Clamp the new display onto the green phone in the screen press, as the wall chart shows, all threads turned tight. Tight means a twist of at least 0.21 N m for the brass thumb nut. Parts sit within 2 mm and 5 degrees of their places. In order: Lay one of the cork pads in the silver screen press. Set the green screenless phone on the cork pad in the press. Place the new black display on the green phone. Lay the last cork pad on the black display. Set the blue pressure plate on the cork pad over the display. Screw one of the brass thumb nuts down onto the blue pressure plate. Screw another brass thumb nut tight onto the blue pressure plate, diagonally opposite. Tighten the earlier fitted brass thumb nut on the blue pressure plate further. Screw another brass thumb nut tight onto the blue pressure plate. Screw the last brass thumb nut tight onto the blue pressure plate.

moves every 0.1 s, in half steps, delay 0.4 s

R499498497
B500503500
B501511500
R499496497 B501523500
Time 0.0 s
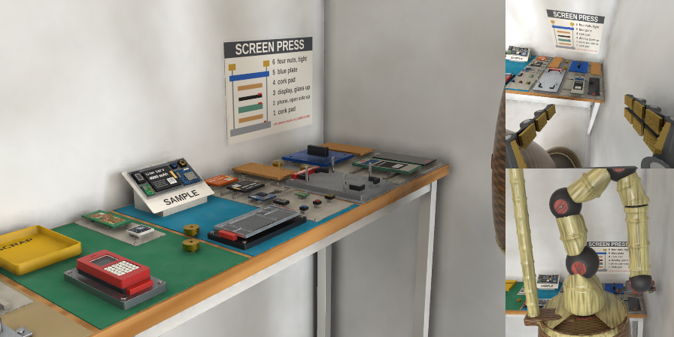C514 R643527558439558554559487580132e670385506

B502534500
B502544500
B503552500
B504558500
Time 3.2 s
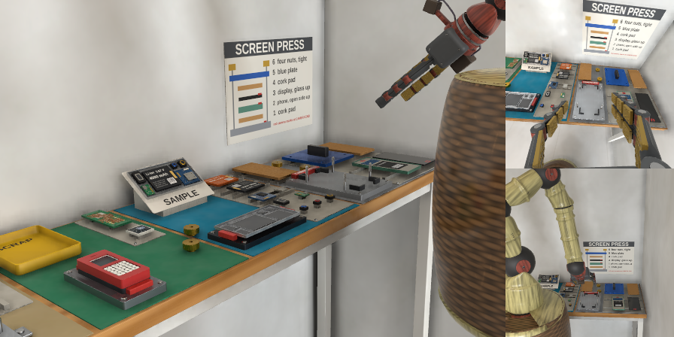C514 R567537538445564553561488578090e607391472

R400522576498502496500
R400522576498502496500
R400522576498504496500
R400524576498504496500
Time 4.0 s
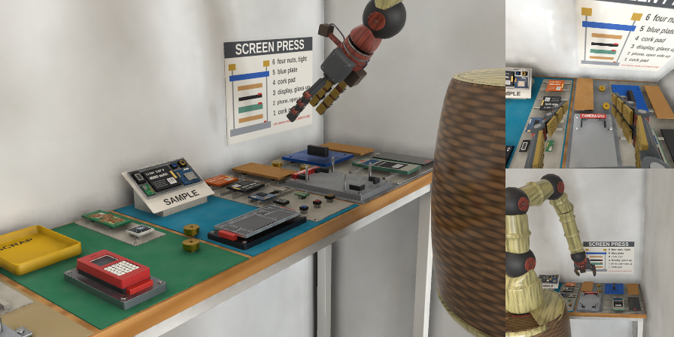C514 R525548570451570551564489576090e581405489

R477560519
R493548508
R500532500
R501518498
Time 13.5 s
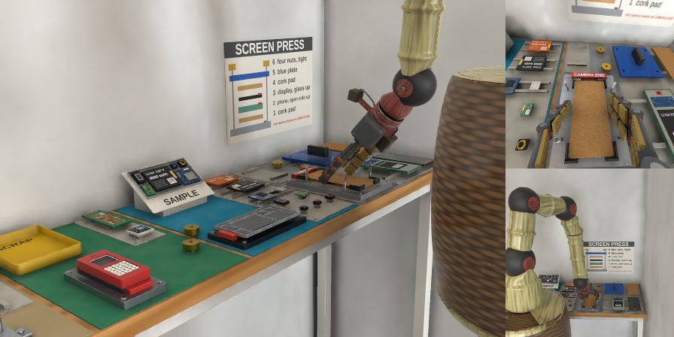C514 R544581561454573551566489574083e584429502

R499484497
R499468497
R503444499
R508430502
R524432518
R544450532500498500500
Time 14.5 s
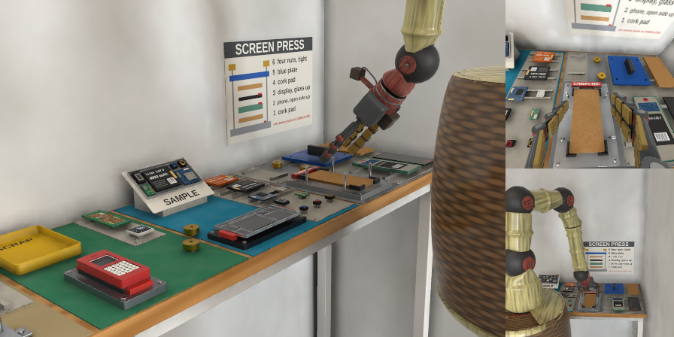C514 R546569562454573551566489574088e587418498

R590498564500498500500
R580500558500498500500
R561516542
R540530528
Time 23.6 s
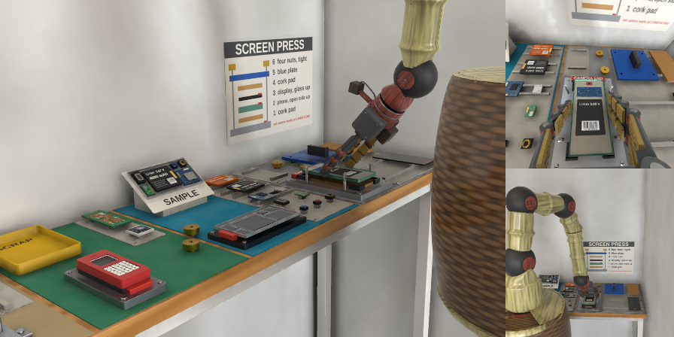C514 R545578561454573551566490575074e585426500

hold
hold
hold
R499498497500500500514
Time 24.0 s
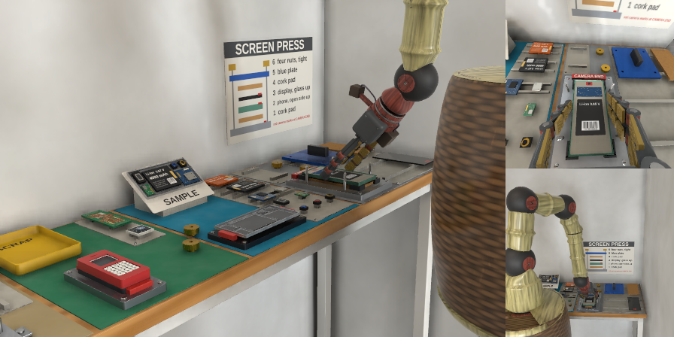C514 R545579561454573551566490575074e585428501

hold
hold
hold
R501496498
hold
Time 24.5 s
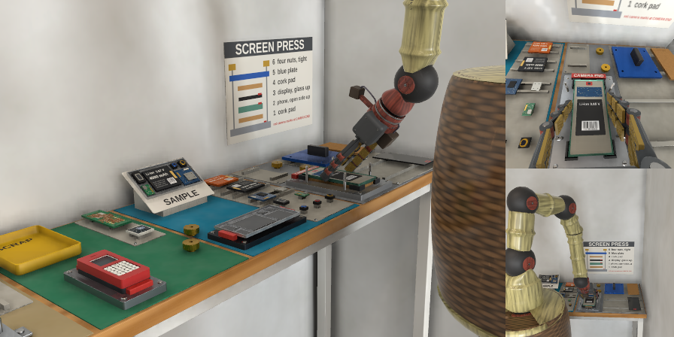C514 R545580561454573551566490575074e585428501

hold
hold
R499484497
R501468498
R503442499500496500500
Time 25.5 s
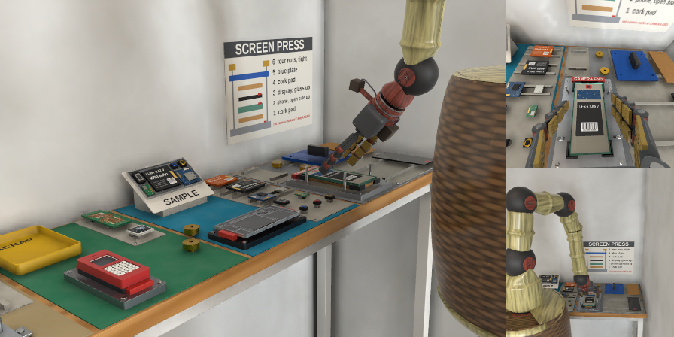C514 R545575561454573550565490575088e586423499

R534496529492442486500
R534496529494440487500
R539496529496436486500
R540498530498432483500
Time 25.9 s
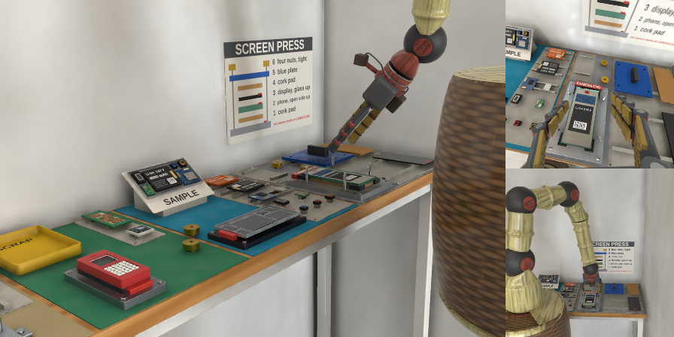C514 R548564565447577535545490589086e592413504

R543496537499424481500
R551498543503412479500
R561498551509402477500
R563498555514396476500
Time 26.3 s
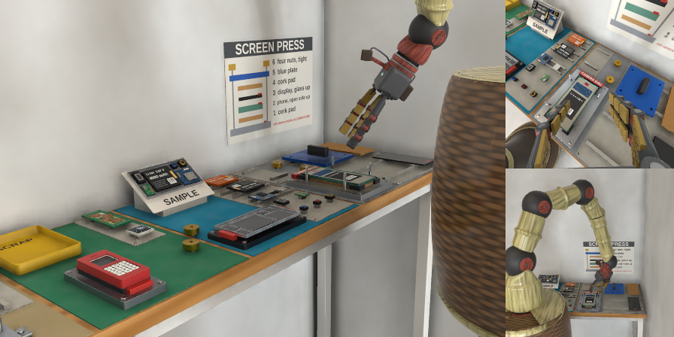C514 R555564571445583508503492600082e598412518

R563498555517394478500
R561498554520394481500
R559496555522394485500
R558496556526396492500
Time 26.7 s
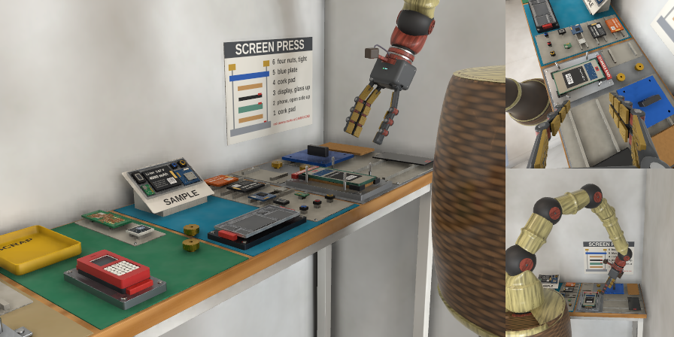C514 R565564580461590481445493583082e598418528

R558496556525396496500
R556498555525398501500
R549502551524406502500
R542510543520418505500
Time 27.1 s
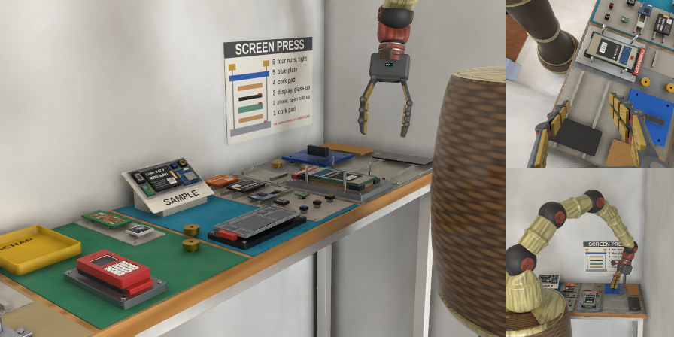C514 R578564592490597476403496524082e594424533

R532524532517434507500
R522538522510454506500
R515544511507472504500
R505536503
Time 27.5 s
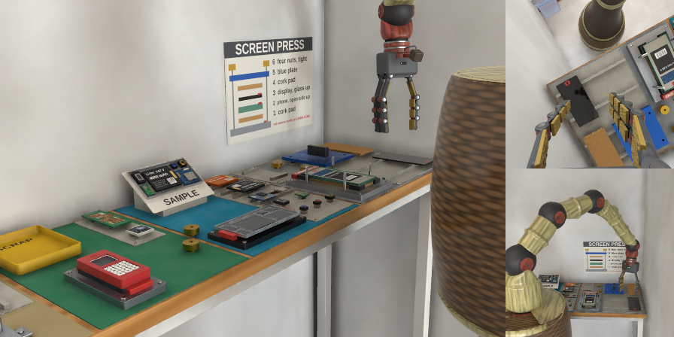C514 R589564604502600491411498455082e595424533

R500520500
hold
hold
hold
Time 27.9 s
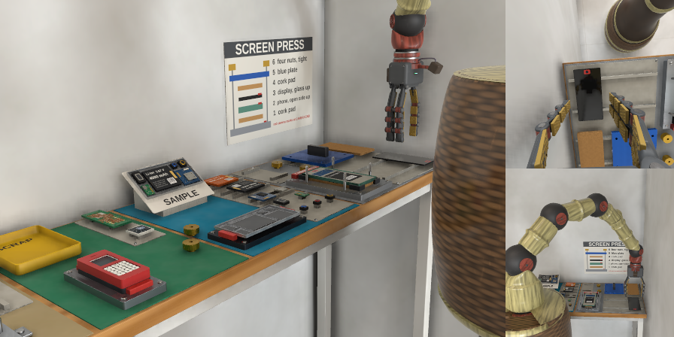C514 R595572609500600499432499426082e599428535

hold
hold
hold
hold
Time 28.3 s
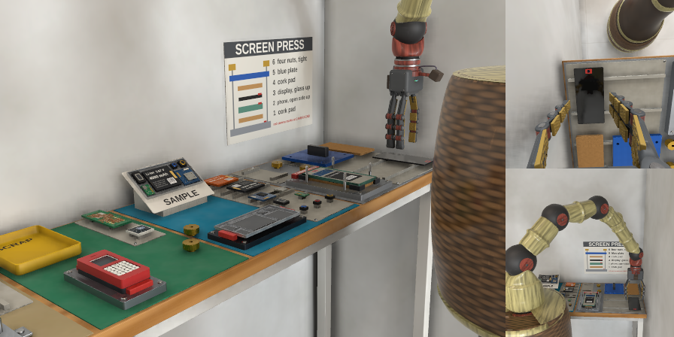C514 R595575610500600500433500426082e599430535

R500506496
R500518496
R500530496500498500500
R499534497
R500530496
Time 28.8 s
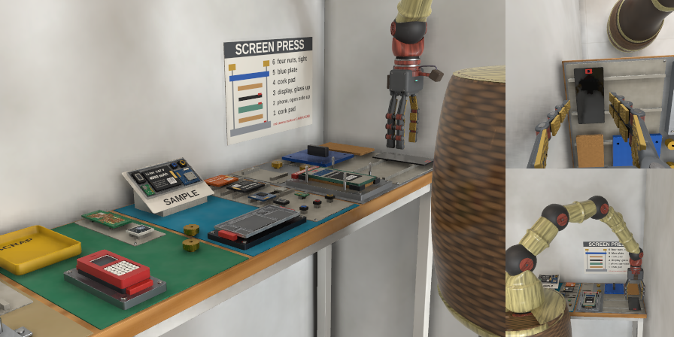C514 R595575610500600500433500426082e599430536

R500518496
R502506497
R500500496
hold
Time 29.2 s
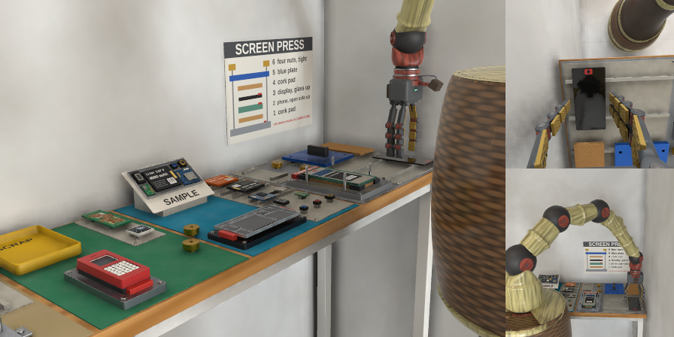C514 R595582610500600499434500425082e599435537

R499496497502500501483
hold
hold
hold
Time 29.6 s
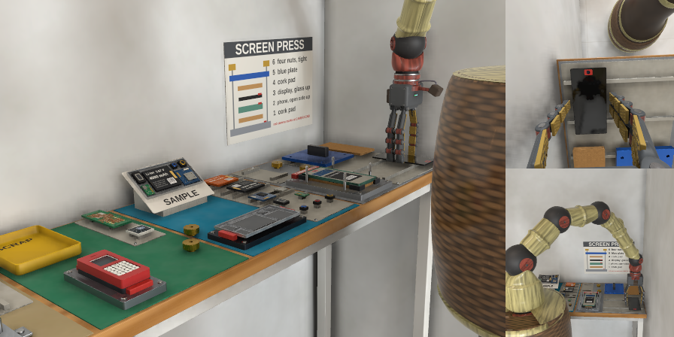C514 R595584609500600500434500425082e599437538

hold
hold
hold
R501494498500500500492
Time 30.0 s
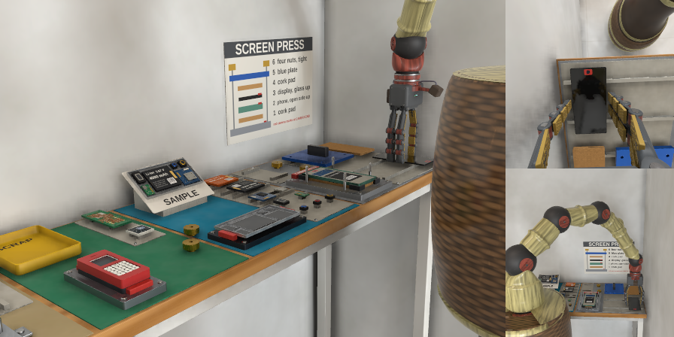C514 R595584610500600500434500425074e599437538

hold
hold
hold
R500496496
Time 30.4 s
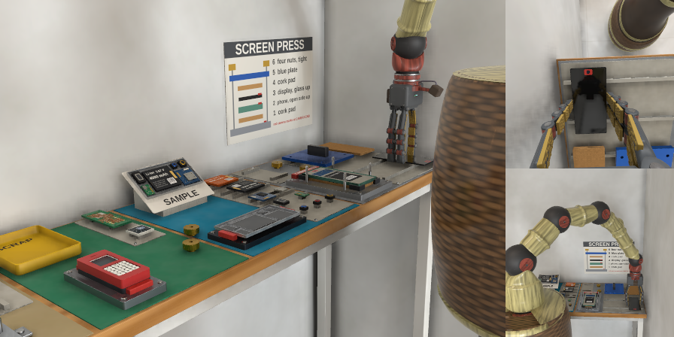C514 R595584609500600500434500425070e599437538

hold
hold
hold
R499484497
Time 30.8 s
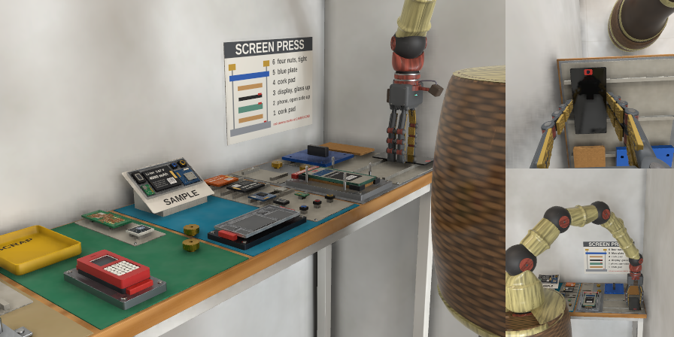C514 R595584610500600500434500425070e599437538

R499470497
R499446497
R499430495500504500500
R491424488500518500500
R481436477498536499500
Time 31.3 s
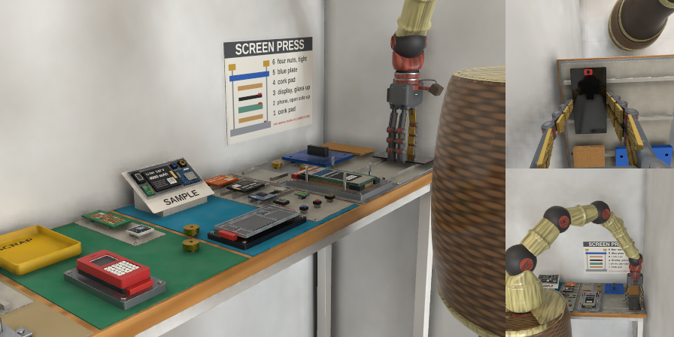C514 R595582610500600500434500425070e599436537

R467458465498558499500
R457474459500576500500
R450488450500590500500
R447494444500596500500
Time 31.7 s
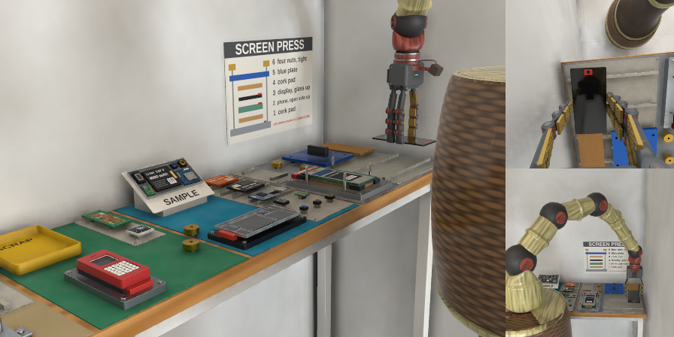C514 R593569608500600501428500431070e599427534

R448496442500600500500
R447494444500602500500
R445496443499602502500
R445496443500602500500
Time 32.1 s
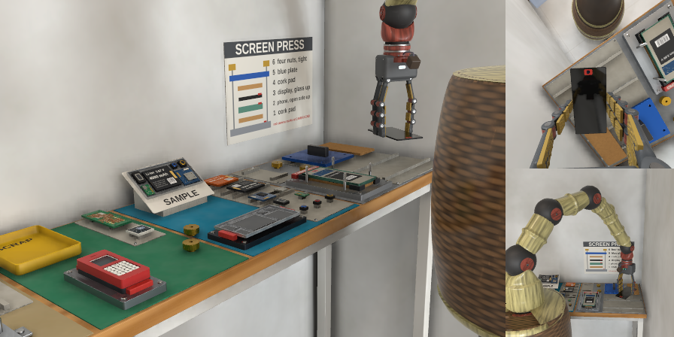C514 R584565600501600500402501479070e594419529

R445496443502602501500
R445496443500602500500
R445496443502602501500
R445496443500602500500
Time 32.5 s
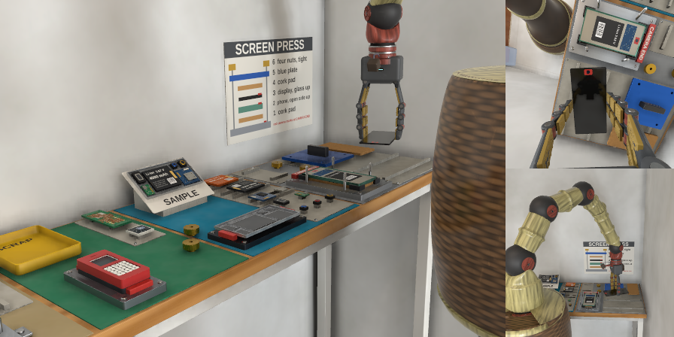C514 R573565589501600500413501549070e587415524

R445496443499602502500
R446496446499600502500
R449498448502594501500
R455504451502586501500
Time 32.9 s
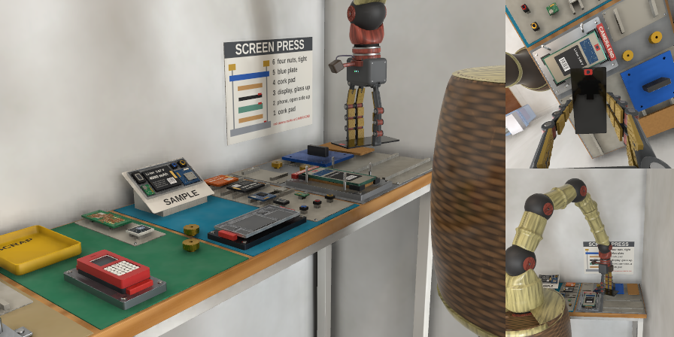C514 R562565577501600501466500594070e580411519

R461514459500574500500
R469530466499558502500
R480544479499538502500
R491548488502520501500
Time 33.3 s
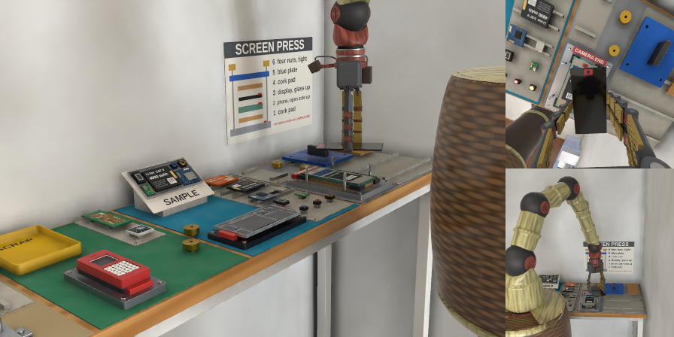C514 R551566567501600500533499594070e574409514

R497538494
R499522497
R502508497
R502500497500500500500
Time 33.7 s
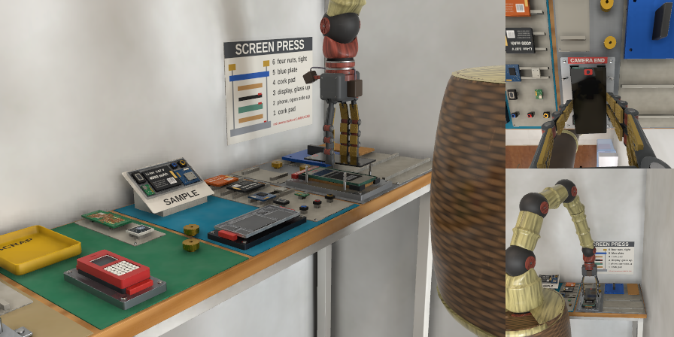C514 R545573561501600499565500576070e568412513

hold
hold
hold
hold
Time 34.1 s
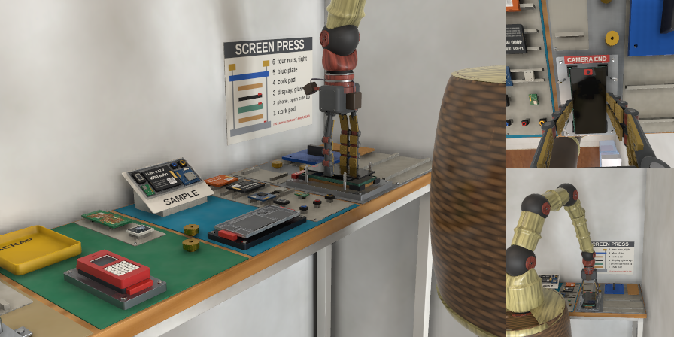C514 R545578561501600500566500575070e567416515

hold
R499498495
R500500493
R500502493
R500502496
hold
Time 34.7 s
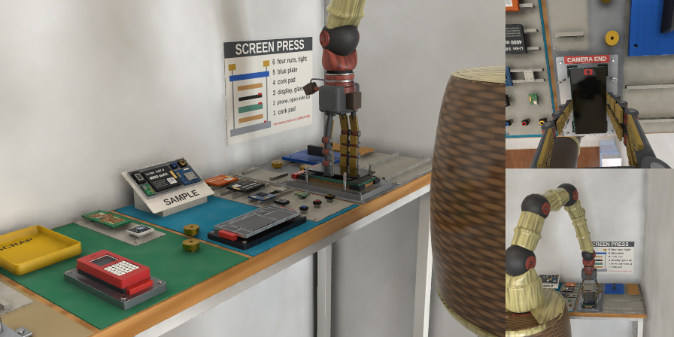C514 R545578561501600500566500575070e567417516

R501500498
R501498498
hold
hold
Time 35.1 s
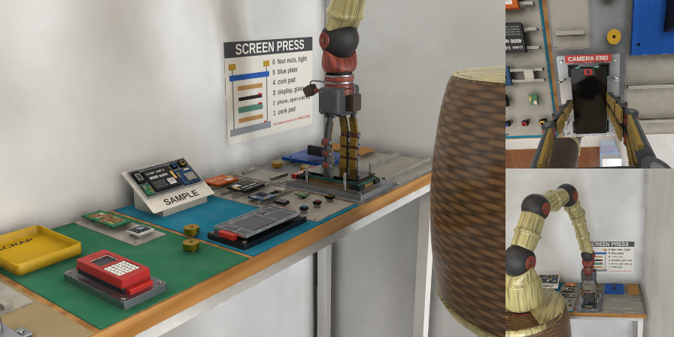C514 R545579560501600500566500575070e567417516

R500496496502500501514
hold
hold
hold
hold
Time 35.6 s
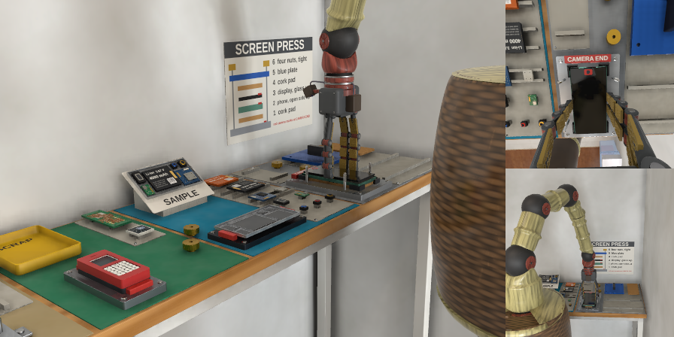C514 R545579560501600500566500575070e566418516

hold
hold
hold
R501486498
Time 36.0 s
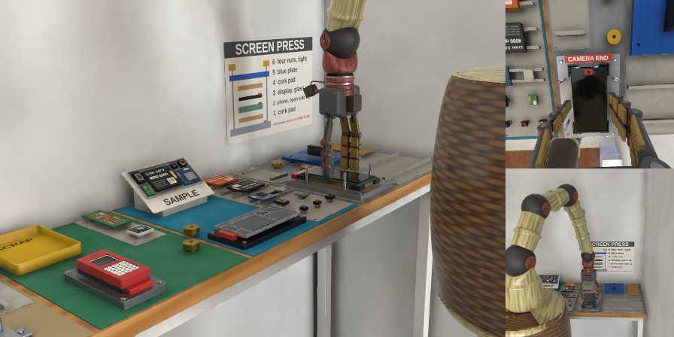C514 R545579560500600500566500575082e567417516

R501472498
R500446500
R501430503
R505424519504500505500
R511432541508500509500
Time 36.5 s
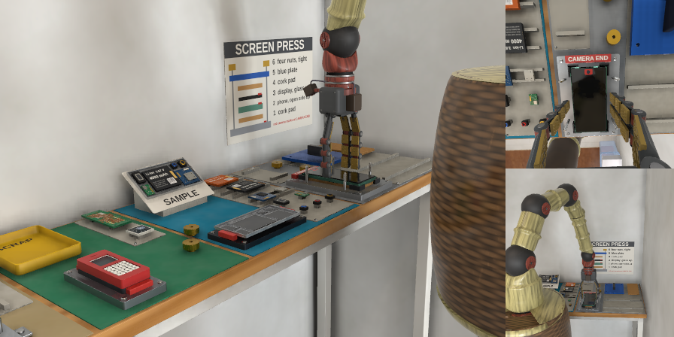C514 R545578560500600500566500575084e567417515

R517454570515500513500
R523476592521500516500
R526492603521500519500
R526496607523500520500
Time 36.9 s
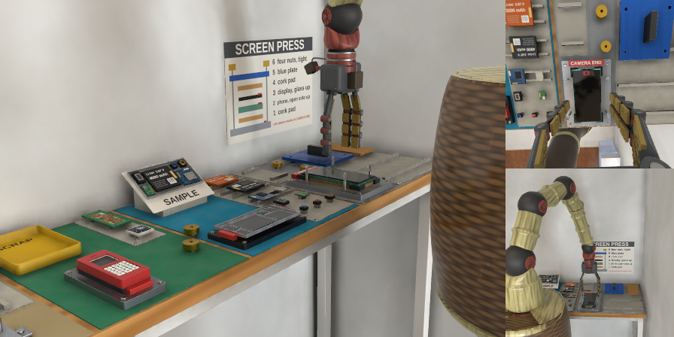C514 R546565563498600502566500575084e570408511

R527496606525500521500
R528496604527500520500
R527494606527498520500
R525496605526498519500
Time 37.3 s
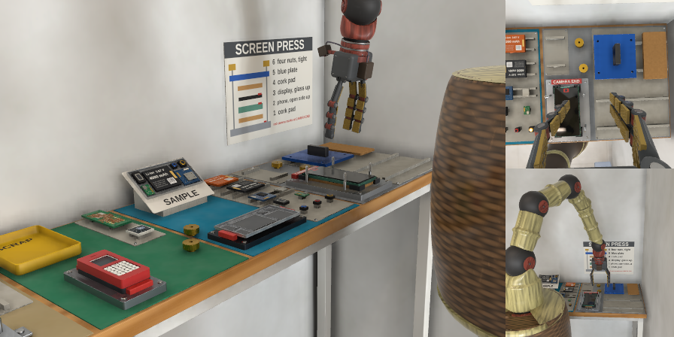C514 R550561582486598515566498575084e578407513

R526496607525498521500
R526498607526500522500
R527498606526500522500
R524502599526498519500
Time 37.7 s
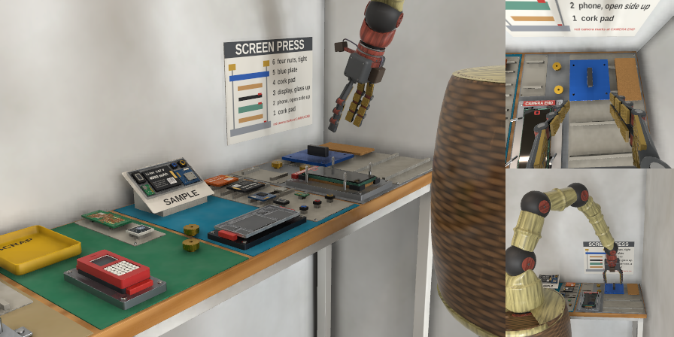C514 R555561605472591531566495575084e587416516

R519518583522498517500
R514538564517500514500
R508552537511500509500
R503550515507500504500
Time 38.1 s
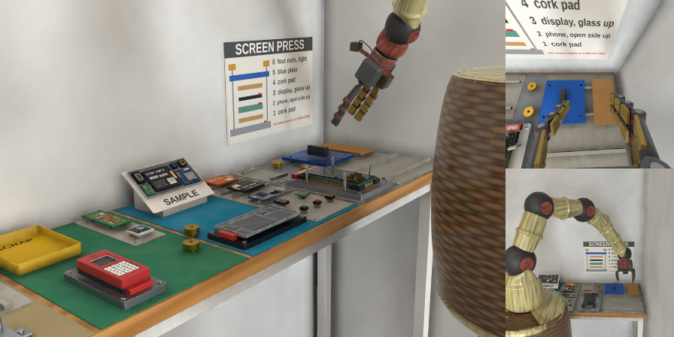C514 R560561627459580545566492575084e596432519

R500538500
R500522496
R500508496
hold
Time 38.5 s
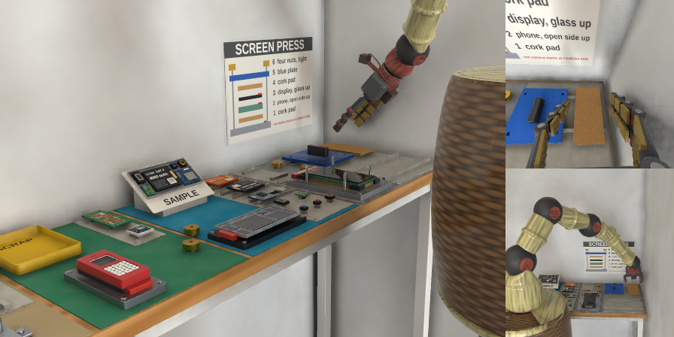C514 R563569639452572551566490575084e600449523

hold
R499496497
hold
hold
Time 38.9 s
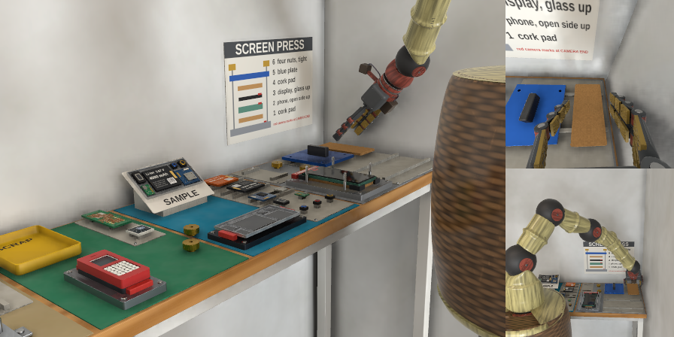C514 R563574639452571552566490575084e600455524

hold
R499494495
hold
hold
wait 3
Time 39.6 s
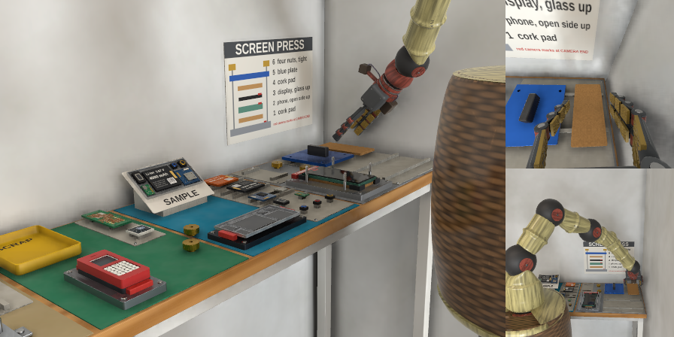C514 R563574639452571552566490574084e600455524

hold
R498504496502500501500
R495516497
R492530498
R490532501
R490526501
R493516500502500501500
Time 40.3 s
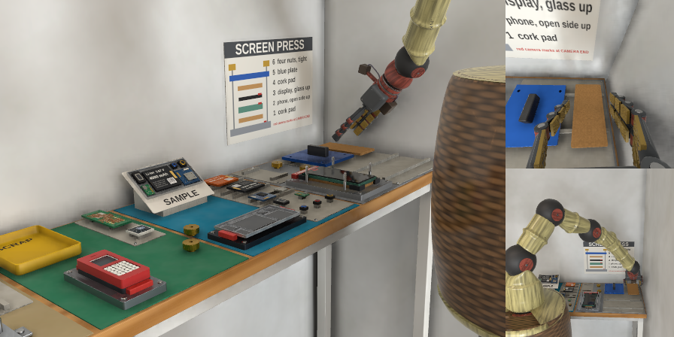C514 R562575639452570552566490574084e600456524

R497502501
hold
hold
R500496496500500500485
